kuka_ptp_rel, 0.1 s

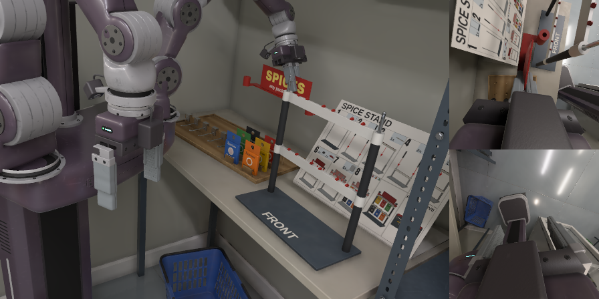R joints 0 -4 1 136 1 46 0, 298 -186 282, 1 1 -100, 0 -100 -1, 94. L joints 68 20 15 86 -147 -67 68, 317 525 300, 43 -26 -86, -49 -87 2, 7. Torso joints 725. Base. Camera 652 -611 601, -39 82 -41, 88 47 10

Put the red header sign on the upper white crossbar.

R: PTP_REL {A1 -0.10, A2 0.00, A3 -0.01, A4 -0.01, A5 -0.03, A6 0.02, A7 0.12}
L: PTP_REL {A1 -1.82, A2 -1.73, A3 -1.00, A4 0.33, A5 0.07, A6 -1.00, A7 2.92}
L: GRIP(0.0)
